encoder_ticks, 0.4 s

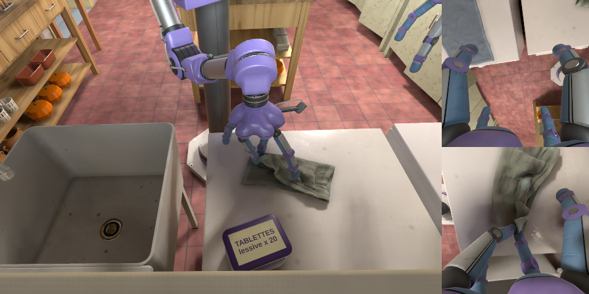R joints 35 2 85 60 -145 131, 681 -279 86, 15 -1 -99, 28 -96 5, 0, tips 0 -11 182, 116 0 177, 2 7 182, -116 0 177. L joints 72 -6 48 55 -153 156, 789 221 288, 10 10 -99, 2 -99 -10, 195, tips 0 110 179, 110 0 179, 0 -110 179, -110 0 179. Camera 994 -575 643, -55 32 -77, 54 84 -4
2443,2076,3020,2725,401,3533,0,0,-11,182,116,0,177,2,7,182,-116,0,177,2863,1984,2599,2674,311,3822,195,0,110,179,110,0,179,0,-110,179,-110,0,179

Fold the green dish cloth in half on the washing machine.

2454,2081,2998,2751,377,3702,0,0,6,173,116,0,177,0,-13,172,-115,0,177,2863,1984,2599,2675,311,3823,195,0,110,179,110,0,179,0,-110,179,-110,0,179
